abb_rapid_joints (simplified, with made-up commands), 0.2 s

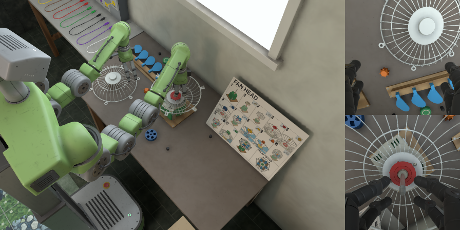R joints -18 50 15 46 122 146 84, 645 -10 177, -1 0 -100, 56 83 -1, 36, tips 19 -26 147, 18 26 146, -18 26 147, -18 -26 147. L joints 10 1 76 36 60 -148 -59, 546 279 159, 0 0 -100, 33 94 0, 126, tips 19 74 147, 18 -74 147, -18 -74 147, -18 74 147. Torso joints 733. Base. Camera 35 -659 1350, 35 40 -84, 75 -66 0
T_ROB_R: MoveAbsJ [-18.3,50.0,15.4,45.8,121.8,145.7,84.2], v10, fine, tool0;
T_ROB_R: g_MoveTo 35.9;
T_ROB_R: Set_thumb [18.8,-26.3,147.0];
T_ROB_R: Set_index [18.4,25.7,146.3];
T_ROB_R: Set_middle [-18.4,25.8,146.7];
T_ROB_R: Set_ring [-18.4,-25.9,146.6];
T_ROB_L: MoveAbsJ [10.0,0.7,75.9,36.2,60.3,-148.1,-59.0], v10, fine, tool0;
T_ROB_L: g_MoveTo 126.1;
T_ROB_L: Set_thumb [18.8,74.1,146.6];
T_ROB_L: Set_index [18.4,-73.7,146.8];
T_ROB_L: Set_middle [-18.4,-73.7,146.6];
T_ROB_L: Set_ring [-18.4,73.6,146.9];
Set_torso [733.1];
Set_base [0.0,0.0,0.0];

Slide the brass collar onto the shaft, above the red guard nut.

T_ROB_R: MoveAbsJ [-18.1,50.7,21.0,42.4,116.3,152.4,78.5], v200, fine, tool0;
T_ROB_R: Set_thumb [18.8,-26.0,147.0];
T_ROB_R: Set_index [18.4,25.5,146.3];
T_ROB_R: Set_middle [-18.4,26.2,146.9];
T_ROB_R: Set_ring [-18.4,-25.4,146.7];
T_ROB_L: Set_thumb [18.7,74.5,146.8];
T_ROB_L: Set_index [18.4,-74.0,146.7];
T_ROB_L: Set_middle [-18.4,-73.9,146.4];
T_ROB_L: Set_ring [-18.4,74.0,146.7];
